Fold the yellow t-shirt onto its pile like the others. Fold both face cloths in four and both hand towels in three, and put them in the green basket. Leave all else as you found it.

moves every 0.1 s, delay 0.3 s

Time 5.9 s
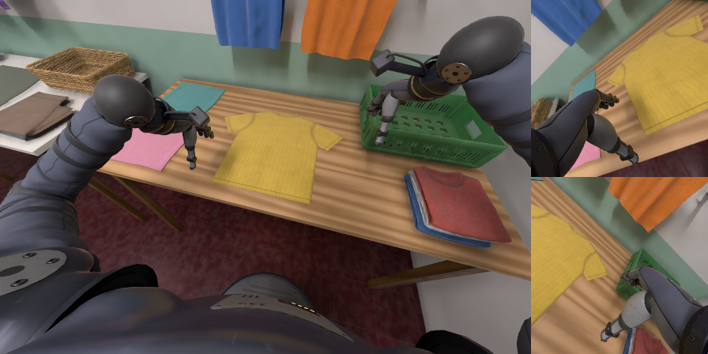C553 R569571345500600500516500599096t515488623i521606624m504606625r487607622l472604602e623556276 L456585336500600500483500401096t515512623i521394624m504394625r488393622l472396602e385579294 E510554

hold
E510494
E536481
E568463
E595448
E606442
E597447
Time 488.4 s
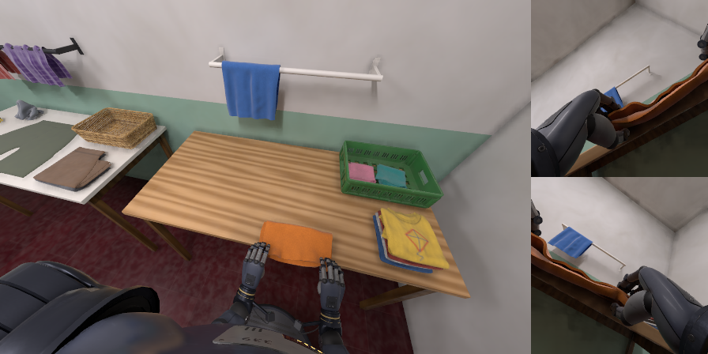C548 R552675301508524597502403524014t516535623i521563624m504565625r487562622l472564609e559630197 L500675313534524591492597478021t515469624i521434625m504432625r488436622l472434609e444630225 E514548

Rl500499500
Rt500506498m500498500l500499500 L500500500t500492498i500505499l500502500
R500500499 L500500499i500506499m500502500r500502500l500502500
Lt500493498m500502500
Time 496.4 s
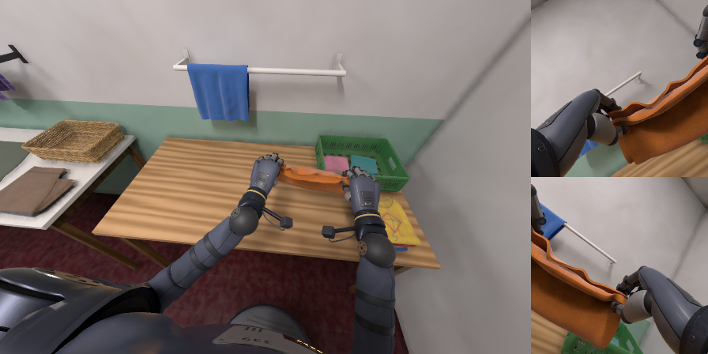C548 R562603342506553585504415553009t516536623i521559625m504561624r487556622l473558609e550633218 L509603354530553579481585450008t517462623i521439625m504438624r488443622l472440609e428630263 E514548

B504500424
B504500422
L500500500 B504500421
B504500421
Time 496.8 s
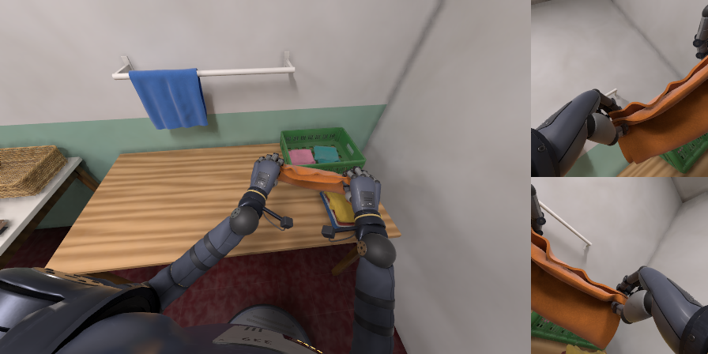C548 R562603342507553585505415553009t515536623i521559625m504561624r487556622l473558609e549633218 L510603354531553579481585450008t517462623i521439625m504438624r488443622l472440609e427630264 E514548

B504500423
B504500426
B503500430
R500500500 B503500435
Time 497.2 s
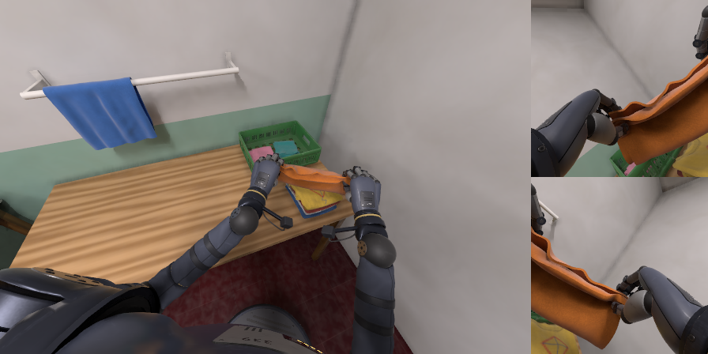C548 R562603342507553585505415553009t515536623i521559625m504561624r487556622l473558609e549633218 L510603354530553579481585450008t518462623i521439625m504439624r488443622l472440609e427630264 E514548

B503500442
B503500450
L499500500 B502500458
R499500500 B502500466
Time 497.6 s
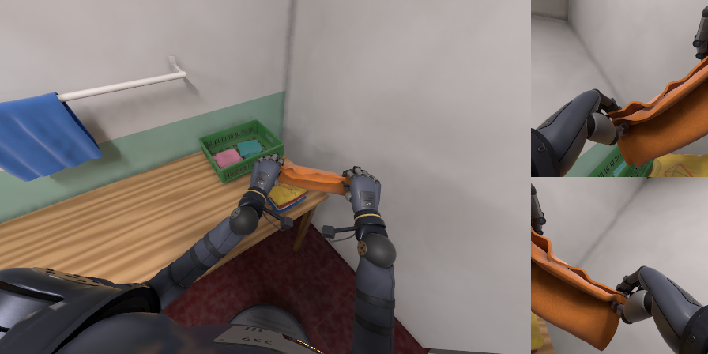C548 R562603342507553585504415553009t515536623i521559625m504561624r487556622l473558609e549633218 L510603354530553579481585450008t518462623i521439625m504439624r488443622l472440609e427630264 E514548

B502500476
R499500500 B501500486
R498500501 L498500500 B501500494
B509500499
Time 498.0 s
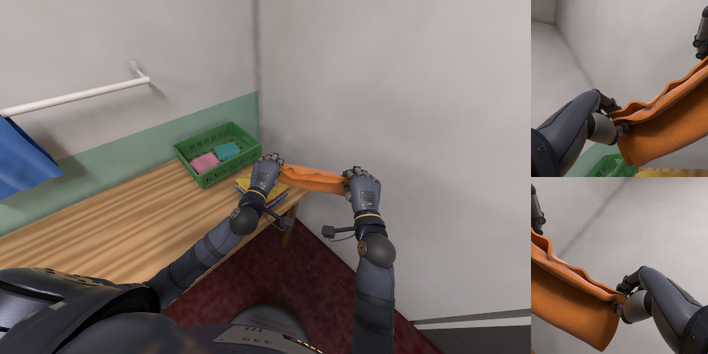C548 R562603342507553585504415553009t514536623i521559625m504561624r487556622l473558609e549633218 L509603354530553579481585450008t518462623i521439625m504439624r488443622l472440609e427630264 E514548

B523500501
B537500501
B548500500
B555500500
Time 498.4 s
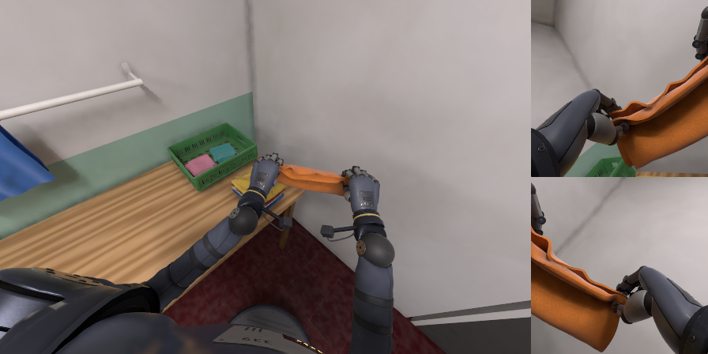C547 R562602343507552585504415552009t514536623i521559625m504561625r487556622l473558609e549633221 L509602355531553579481585451008t518462623i521439625m504439624r488443622l472440609e427630266 E514548

R501500501500499500500 B556500500
B553500500
B547500500
L500499498500499500500 B536500500
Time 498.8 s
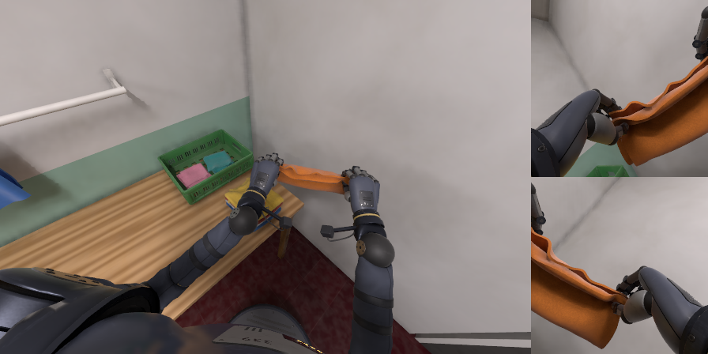C548 R562603342506553585504415553009t514536623i521559625m504561624r487556622l473558609e549633217 L509603354530554579481584450008t518462623i521439625m504439624r488443622l472440609e427630263 E514548

B522500500
B508500501
B501500508
L498497496 B501500520
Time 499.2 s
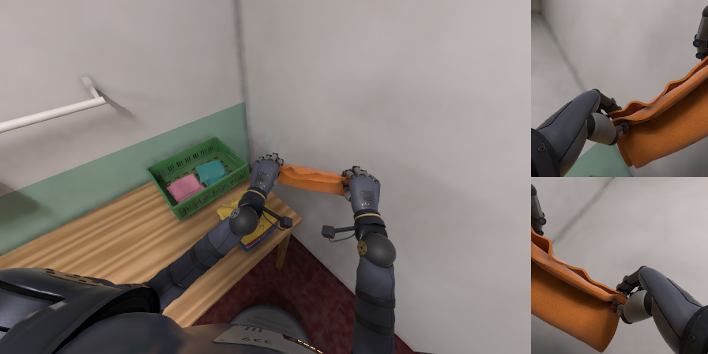C548 R561603342506553584504415553009t514536623i521559625m504561624r487556622l473558609e549633216 L509604353530554579481584449008t518462623i521439625m504439624r488443622l472440609e427630262 E514548

R499500500 B503500534
B505500544
R499501503 L499501503 B506500553
R499499500 B506500561
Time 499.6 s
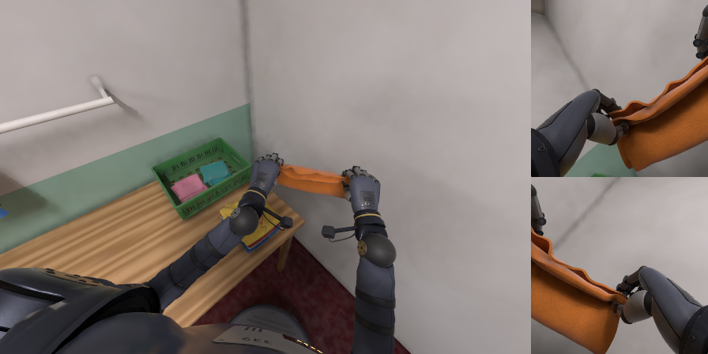C548 R561603342506552585504415552009t514536623i521559625m504561625r487556622l473558609e550633219 L509603354530553579481585450008t518462623i521439625m504439624r488443622l472440609e427630265 E514548

L498499498 B507500568
R499499499 B508500573
B508500575
L500500501 B508501575
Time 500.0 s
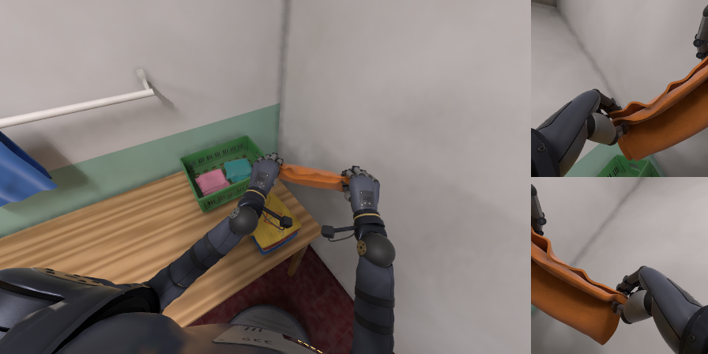C548 R561603342506553585504415552009t515536623i521559625m504561624r487556622l473558609e550633219 L509603354530553579481584450008t518462623i521439625m504439624r488443622l472440609e427630264 E514548

B508501574
B507501570
B506500564
B506500557
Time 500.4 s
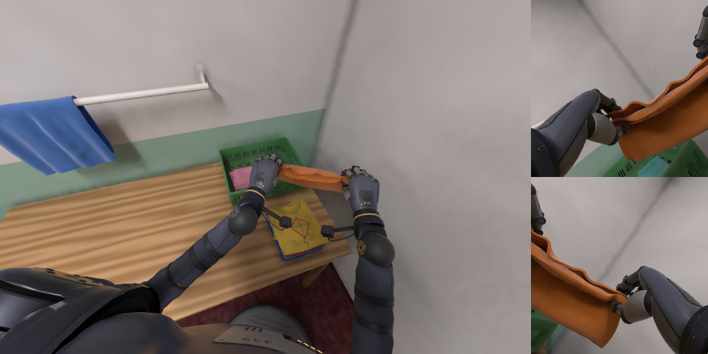C548 R561603342506553585504415553009t516536623i521559625m504561624r487556622l473558609e549633218 L508603354530554579481584450008t517462623i521439625m504438624r488443622l472440609e427630263 E514548

B505500549
L501500500 B504500538
B503500527
R501500498 L501500499 B502500515
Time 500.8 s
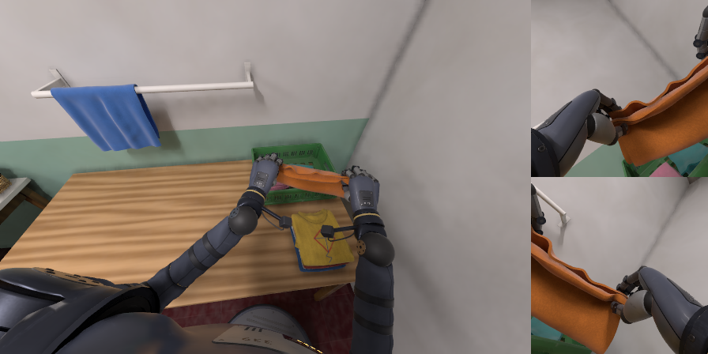C548 R561603342506553585504415553009t516536623i521559625m504561624r487556622l473558609e549633218 L509603354530554579481584450008t517462623i521439625m504438624r488443622l472440609e427630264 E514548

R502500498 L502500499
hold
hold
hold
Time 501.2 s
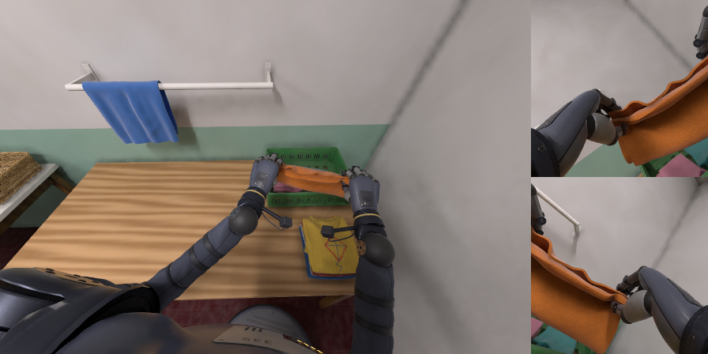C548 R562603342506553585504415553009t516536623i521559625m504561624r487556622l473558609e550633218 L509603354530554579481584450008t516462623i521439625m504438624r488443622l472440609e427630264 E514548

hold
hold
hold
hold
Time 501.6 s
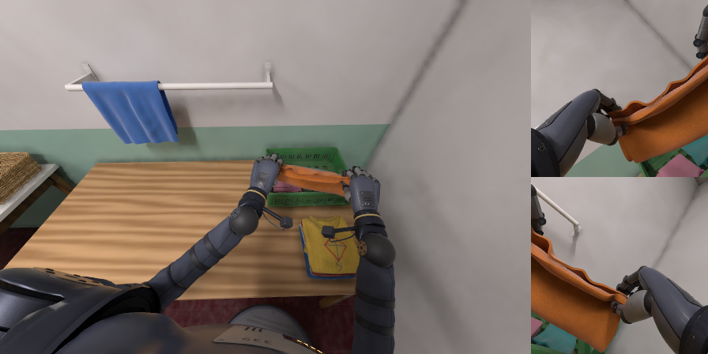C548 R562603342506553585504415553009t516536623i521559625m504561624r487556622l473558609e550633218 L509603354530554579481584450008t516462623i521439625m504438624r488443622l472440609e427630264 E514548

hold
hold
hold
hold
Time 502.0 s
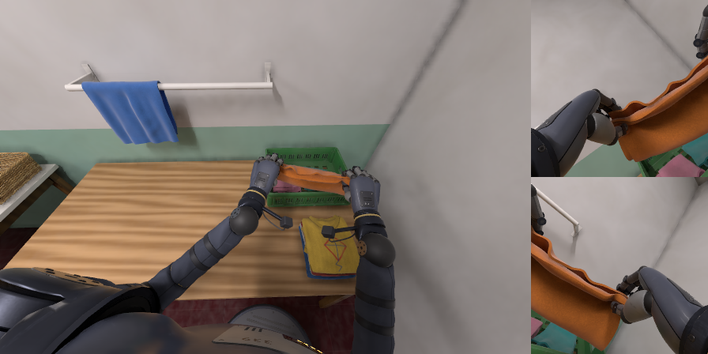C548 R562603342506553585504415553009t516536623i521559625m504561624r487556622l473558609e550633218 L509603354530554579481584450008t516462623i521439625m504438624r488443622l472440609e427630264 E514548

hold
hold
R501500507e507501507 L501500506500499500500
R503499516499499500500e514501516 L502499513499498500500
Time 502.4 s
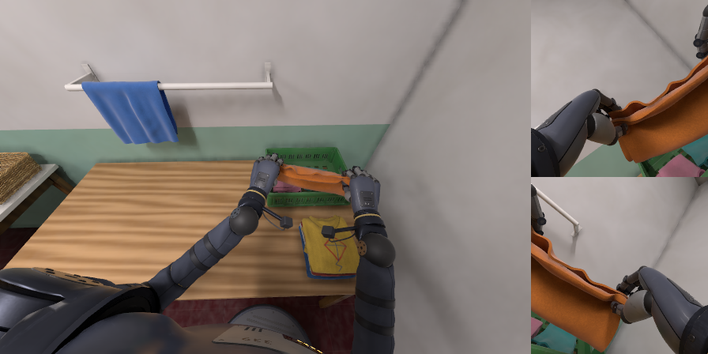C548 R562603342506553585504415553009t516536623i521559625m504561624r487556622l473558609e550633218 L509603354530554579481584450008t516462623i521439625m504438624r488443622l472440609e427630264 E514548

R505499526498499500500e515501526 L504499521498498500500
R506499533498499500500e513499533 L505499526498497501500
R505499535498498500500e514498535 L505499528499497501500
R505498534498498500500e521496533 L505499528499497500500
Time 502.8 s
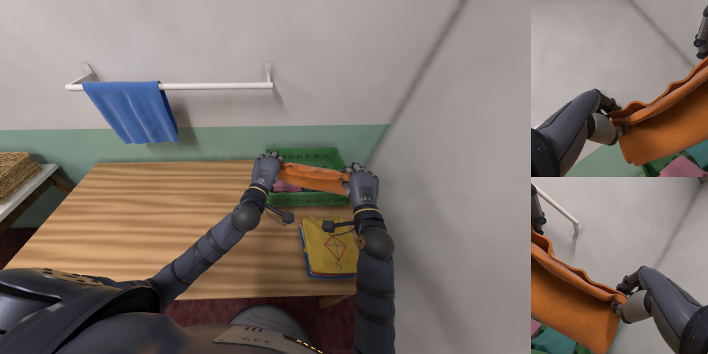C548 R563603349506554584504416554009t516536623i521559625m504561624r487556622l473558609e554634225 L510603360528555579482584448008t516462623i521439625m504438624r488443622l472440609e430630268 E514548

R505498533498499500500e528493532 L505498528498496500500
R506498534498499500500e524491531 L505497528498496501500
R506498534498498500500 L505498528498497501500
R505498534 L505499528498497500500e506488526
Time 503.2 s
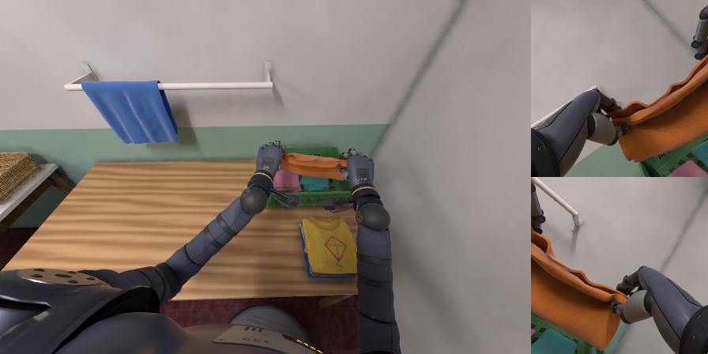C548 R565602364504556582502417556009t516536623i521559625m504561624r487556622l473558609e563632240 L512602372524557579485582445008t516462623i521439625m504438624r488443622l472440609e437628277 E514548

R505498534499499500500 L504499527499496500500e506487526
R504498534498498500500 L503498527499496501500e506486526
R505498534498498500500 L505498527498497500500e506485526
R506498534498499500500 L505498528498497500500e510486522
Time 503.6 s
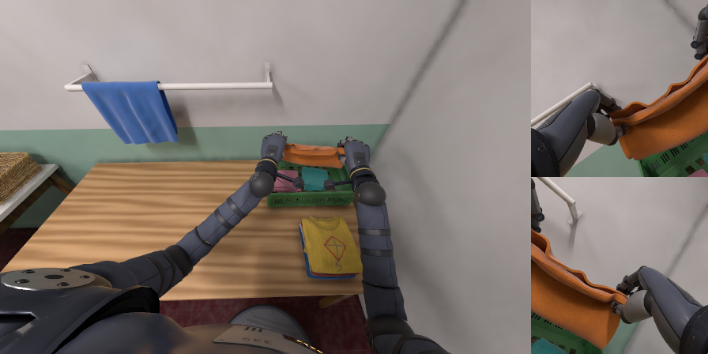C548 R567602380502559581501419558009t516536623i521559625m504561624r487556622l473558609e569626254 L514602385519559579487581443008t516462623i521440625m504438624r488443622l472440609e441623288 E514548

R506498534498499500500 L505499528498497501500
R505497534499498500500 L505498528498496501500
R505498534498498500500 L505498528499496500500
R505498534 L505498527499497500500
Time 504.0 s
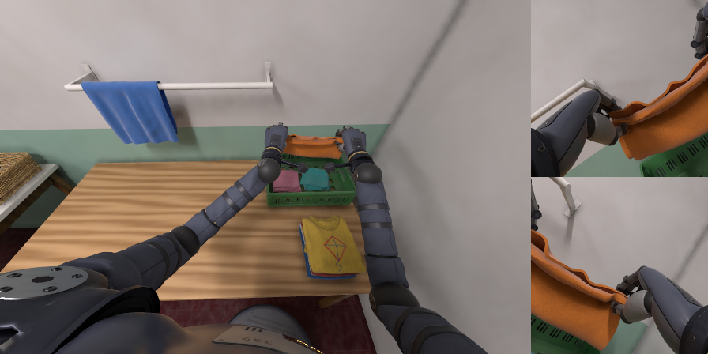C548 R569601395500561579500421561009t516536623i521559625m504561624r487556622l473558609e573618268 L515602397514561578489579440008t516462623i521440625m504438624r488443622l472440609e445617298 E514548

R505498534499499500500 L505498527498497500500
R504498533498498500500 L504498526498497500500
R504498525 L503498520499497501500
R504499516 L502498513
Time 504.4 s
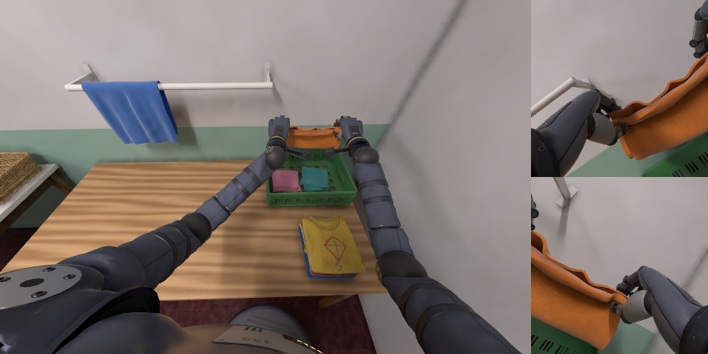C548 R571601411498563578498422563009t516536623i521559625m504561624r487556622l473558609e577606281 L517601410510563577492577437008t516462623i521440625m504438624r488443622l472440609e453611305 E514548

R502500507 L501498505500499500500
R500498501
hold
hold
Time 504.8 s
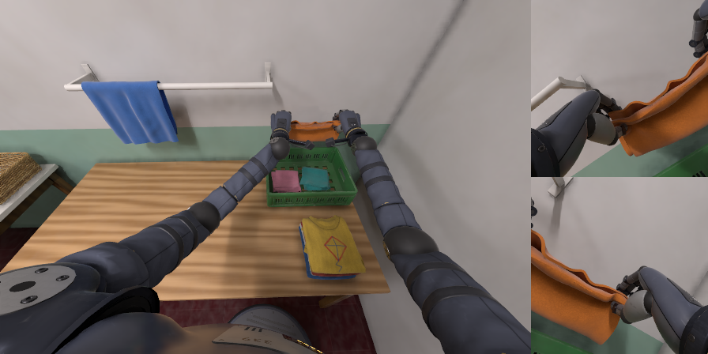C548 R572601419497564577497423564009t517536623i521559625m504561624r487556622l473558609e579597288 L518601417507564576494577436008t516462623i521440625m504438624r488443622l472440609e457607308 E514548

hold
L500500500
L500500500
hold
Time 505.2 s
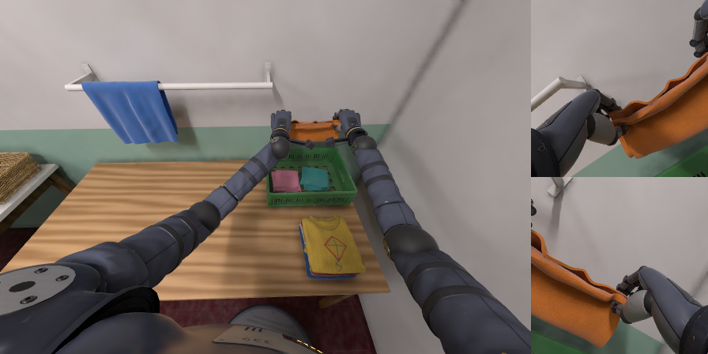C548 R572600419497564577497423564009t517536623i521559625m504561624r487556622l473558609e579597288 L518600417507564576494577436008t516462623i521440625m504438624r488443622l472440609e457607308 E514548

hold
hold
R500502500 L500502500
R500508500e502507500 L500508500e500509500
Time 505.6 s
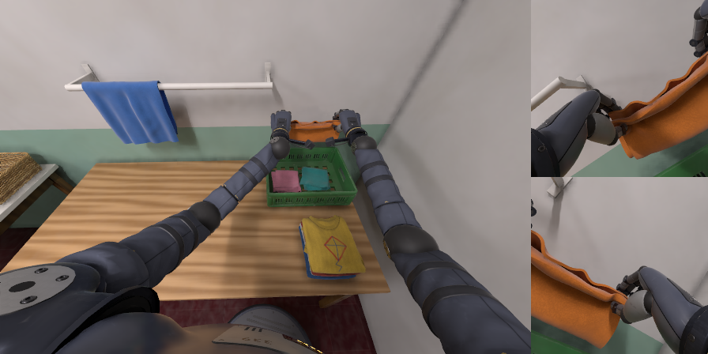C548 R572600419497564577497423564009t517536623i521559625m504561624r487556622l473558609e579597288 L518601417507564576494577436008t516462623i521440625m504438624r488443622l472440609e457607308 E514548

R500516500e502516500 L500516499e500518500
R501522500e500521500 L500522500e500522499
R501525500e500521500 L500526501e500522498
R500523500e500520500 L500523500e500521499
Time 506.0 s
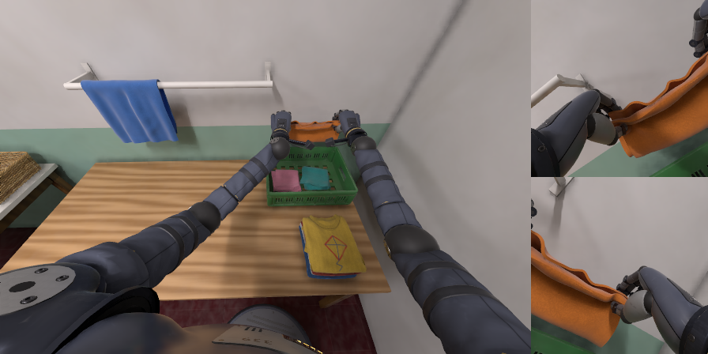C548 R572601419497564577497423564009t517536623i521559625m504561624r487556622l473558609e579597288 L518601417507564576494577436008t516462623i521440625m504438624r488443622l472440609e457607308 E514548

R500520499e500520500 L499520499e500521500
R500519499e500520500 L499519499e499520500
R500520500e500520500 L500519499e500520500
R500519500e500520501 L500519500e500520500
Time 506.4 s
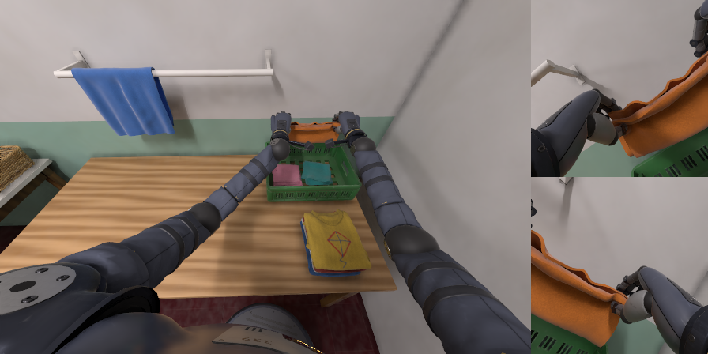C548 R572602419497564577497423564009t517536623i521559625m504561624r487556622l473558609e579597288 L518602417507564576494577436008t516462623i521440625m504438624r488443622l472440609e457607308 E514548

R500517500e500520500 L500518500e500519501
R500512500e500518501 L500512500e499517502
R500505500e500510501 L500504500e500509501
R500500499
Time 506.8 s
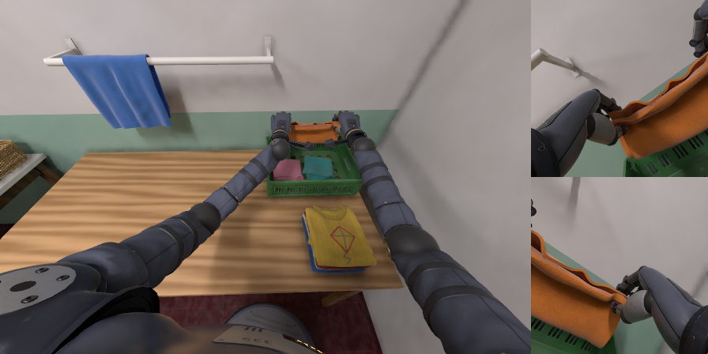C548 R572602419497564577497423564009t517536623i521559625m504561624r487556622l473558609e579597288 L518602417507564576494577436008t516462623i521440625m504438624r488443622l472440609e457607308 E514548

hold
hold
hold
hold
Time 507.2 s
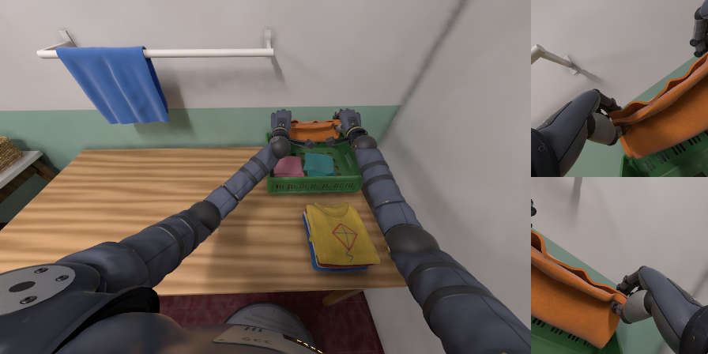C548 R572600419497564577497423564009t517536623i521559625m504561624r487556622l473558609e579597288 L518600417507564576494577436008t516462623i521440625m504438624r488443622l472440609e457607308 E514548

hold
hold
hold
hold
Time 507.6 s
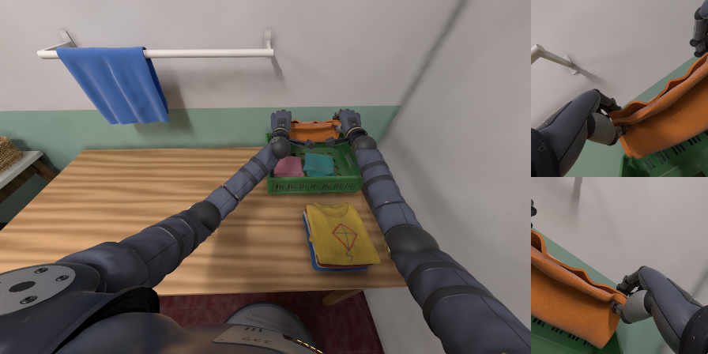C548 R572600419497564577497423564009t517536623i521559625m504561624r487556622l473558609e579597288 L518600417507564576494577436008t516462623i521440625m504438624r488443622l472440609e457607308 E514548

hold
hold
hold
hold
hold
